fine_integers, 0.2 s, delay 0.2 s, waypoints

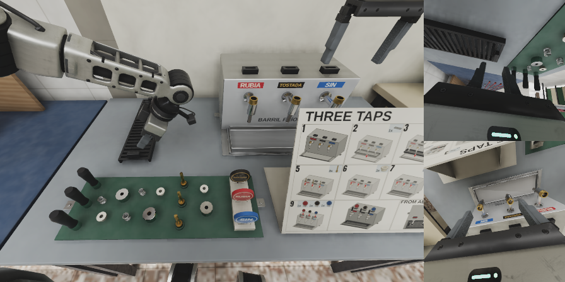R 528 -233 1068, 0 0 -100, -15 99 0, 101. L 432 261 845, -10 60 -79, -98 -17 0, 37. Base. Head 8 47. Camera 119 11 1205, 67 10 -73, 14 -99 0
52821,-23298,106795,-2384,31301,10,10127,43154,26054,84473,-20189,16916,6864,3670,0,0,0,1407,8210

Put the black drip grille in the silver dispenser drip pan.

52821,-23300,106792,-2386,31302,8,10127,42522,28339,83366,-20238,16843,6867,3670,-1,9,2,1404,8207
